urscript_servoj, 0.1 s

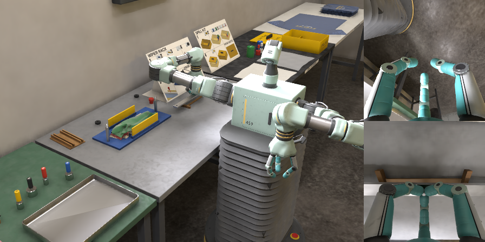R joints 122 78 53 117 46 112 155, -197 -527 862, 0 0 -100, -87 48 0, 3, tips 0 -10 131, 8 5 131, -8 4 131. L joints 112 48 -87 116 -112 126 117, 405 220 971, 0 0 -100, 0 100 0, 31, tips 0 23 147, 20 -12 147, -21 -12 146. Torso joints 218. Base. Camera 1580 599 1822, -73 -50 -48, -57 82 0
servoj([2.1344, 1.3592, 0.9282, 2.0442, 0.7979, 1.9488, 2.7113]) # right
rq_move(250) # right
set_thumb([0.000, -0.010, 0.131]) # right
set_index([0.008, 0.005, 0.131]) # right
set_middle([-0.008, 0.004, 0.131]) # right
servoj([1.9570, 0.8356, -1.5161, 2.0266, -1.9578, 2.1928, 2.0372]) # left
rq_move(199) # left
set_thumb([0.000, 0.023, 0.147]) # left
set_index([0.020, -0.012, 0.147]) # left
set_middle([-0.021, -0.012, 0.146]) # left
set_torso([0.218])
set_base([0.000, 0.000, 0.0000])

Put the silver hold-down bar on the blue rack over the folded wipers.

servoj([2.1498, 1.3660, 0.8266, 2.0260, 0.6971, 2.0663, 2.6470]) # right
rq_move(255) # right
set_thumb([0.000, 0.001, 0.123]) # right
set_index([-0.007, -0.004, 0.118]) # right
set_middle([0.007, -0.004, 0.118]) # right
rq_move(198) # left
set_middle([-0.021, -0.012, 0.147]) # left
set_base([0.000, 0.000, -0.0001])
